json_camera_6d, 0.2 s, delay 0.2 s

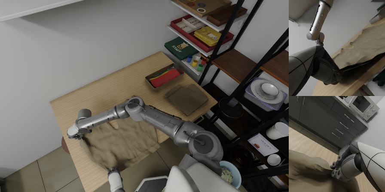R -454 287 1049, -2 54 84, -89 37 -26, 0, tips 16 37 135, 27 49 134, 7 54 135, -11 51 132. L -182 464 936, -29 10 95, 33 94 1, 0, tips 17 -39 135, 19 -55 135, 8 -52 136, -12 -51 132. Base. Camera 1087, 2 -56 -83
{"right": {"position": [-0.454, 0.287, 1.049], "rotation": [0.450, 0.755, -0.478, -0.893, 0.367, -0.260], "gripper": 0.000, "thumb": [0.016, 0.037, 0.135], "index": [0.027, 0.049, 0.134], "middle": [0.007, 0.054, 0.135], "ring": [-0.011, 0.051, 0.132]}, "left": {"position": [-0.182, 0.464, 0.936], "rotation": [0.896, -0.319, 0.309, 0.334, 0.943, 0.006], "gripper": 0.000, "thumb": [0.017, -0.039, 0.135], "index": [0.019, -0.055, 0.135], "middle": [0.008, -0.052, 0.136], "ring": [-0.012, -0.051, 0.132]}, "base": [0.000, 0.000, 0.000]}

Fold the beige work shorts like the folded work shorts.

{"right": {"position": [-0.442, 0.254, 1.014], "rotation": [0.450, 0.762, -0.466, -0.893, 0.384, -0.234], "gripper": 0.000, "thumb": [0.020, 0.067, 0.123], "index": [0.020, 0.037, 0.128], "middle": [0.006, 0.048, 0.131], "ring": [-0.011, 0.051, 0.132]}, "left": {"position": [-0.175, 0.447, 0.918], "rotation": [0.940, -0.104, 0.325, 0.131, 0.990, -0.061], "gripper": 0.000, "thumb": [0.021, -0.070, 0.122], "index": [0.021, -0.038, 0.129], "middle": [0.006, -0.043, 0.131], "ring": [-0.012, -0.052, 0.131]}, "base": [0.000, 0.000, 0.000]}
